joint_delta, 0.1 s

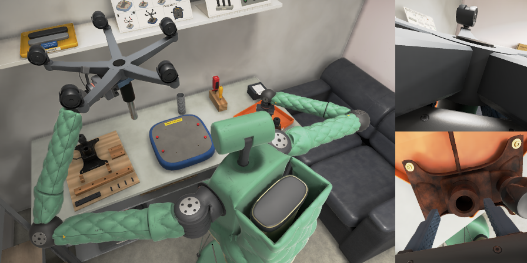R joints 108 112 -120 126 -103 83 65, 403 -655 929, 0 0 -100, -76 -65 0, 68. L joints 81 55 -33 120 144 -44 -20, 533 148 1638, -4 -100 7, -100 4 0, 49. Torso joints 730. Base. Camera -294 517 2251, 51 -44 -74, -67 -74 -3

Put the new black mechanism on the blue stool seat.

R508449502507519507489500 L505498498496499498502490 T502 B500500501
